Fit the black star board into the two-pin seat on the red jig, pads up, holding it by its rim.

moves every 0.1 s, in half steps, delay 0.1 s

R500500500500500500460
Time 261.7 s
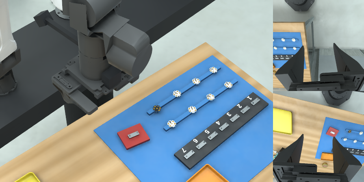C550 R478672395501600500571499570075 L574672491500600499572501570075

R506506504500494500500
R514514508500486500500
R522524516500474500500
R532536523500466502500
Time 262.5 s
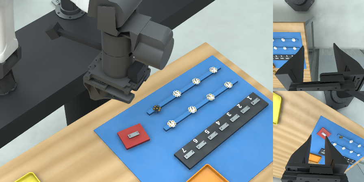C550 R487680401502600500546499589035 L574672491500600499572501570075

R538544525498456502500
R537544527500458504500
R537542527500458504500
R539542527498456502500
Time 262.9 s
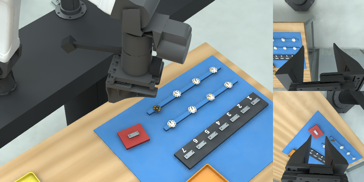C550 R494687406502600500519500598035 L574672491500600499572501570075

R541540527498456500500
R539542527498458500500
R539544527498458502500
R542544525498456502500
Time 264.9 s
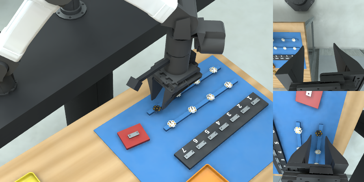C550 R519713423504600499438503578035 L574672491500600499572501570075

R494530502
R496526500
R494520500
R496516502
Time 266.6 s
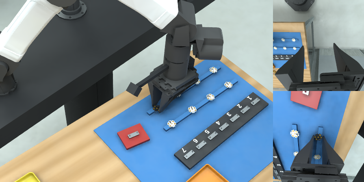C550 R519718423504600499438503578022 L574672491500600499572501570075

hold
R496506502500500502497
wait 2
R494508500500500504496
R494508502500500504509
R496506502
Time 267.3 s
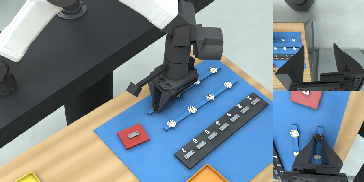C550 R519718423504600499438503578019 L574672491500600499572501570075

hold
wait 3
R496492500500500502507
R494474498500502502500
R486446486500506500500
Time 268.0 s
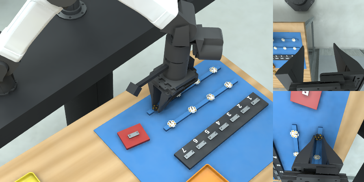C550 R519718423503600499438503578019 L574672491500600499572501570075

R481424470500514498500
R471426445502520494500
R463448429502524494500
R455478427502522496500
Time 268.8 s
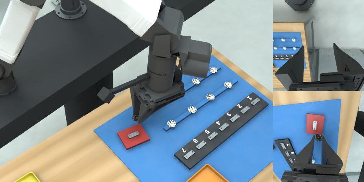C550 R506707405502600500455501589019 L574672491500600499572501570075

R498506496
hold
R498502498
hold
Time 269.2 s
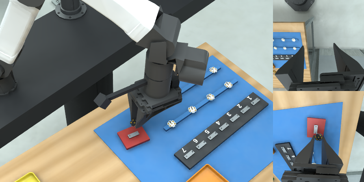C550 R506709404502600500456501590019 L574672491500600499572501570075

hold
R496512490
R494522480
R494526482
R496528492
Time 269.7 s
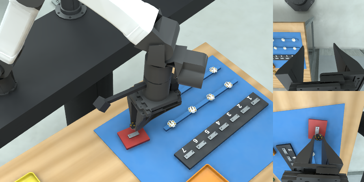C550 R505711402503600500456501590019 L574672491500600499572501570075

R494526500
R494522502
R494516502
hold
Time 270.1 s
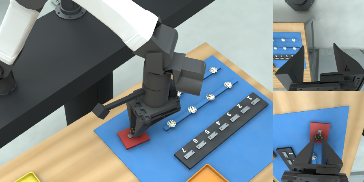C550 R505714400503600500456502590019 L574672491500600499572501570075

hold
hold
R496512504
R496514506504500502500
R496518504
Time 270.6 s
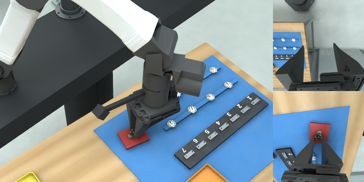C550 R505715401504600500456502590019 L574672491500600499572501570075

R496518504
R496518502
R496518502
R496518502
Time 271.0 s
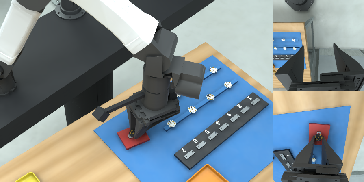C550 R505716401504600501456501590019 L574672491500600499572501570075

R494518502
R494520502
hold
hold
R500500500500500500500
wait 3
R500502500500500500512
hold
R500502498
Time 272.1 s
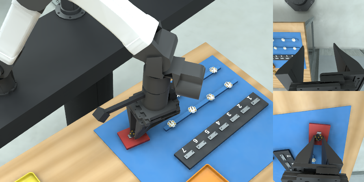C550 R505716401503600501455501590029 L574672491500600499572501570075

hold
R500500500
R498496500502500502500
R494484500
R492456502
R488430504
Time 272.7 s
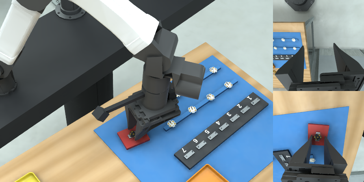C550 R504716401502600501456500590031 L574672491500600499572501570075

R478412508
R468416511
R464436513
R466464511
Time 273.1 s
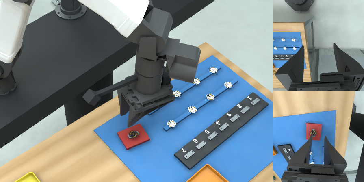C550 R500702403502600501455500589031 L574672491500600499572501570075

R476486510
hold
hold
hold
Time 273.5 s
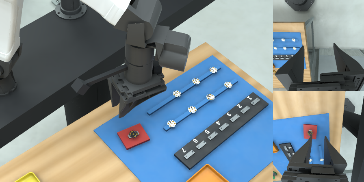C550 R496698404502600501455500590031 L574672491500600499572501570075

hold
hold
hold
hold
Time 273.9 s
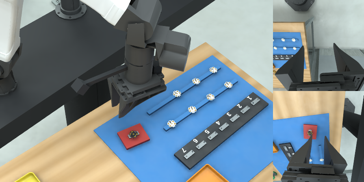C550 R496698404502600501455500590031 L574672491500600499572501570075

hold
hold
hold
hold
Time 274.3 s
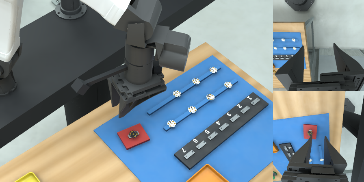C550 R496698404502600501455500590031 L574672491500600499572501570075

done
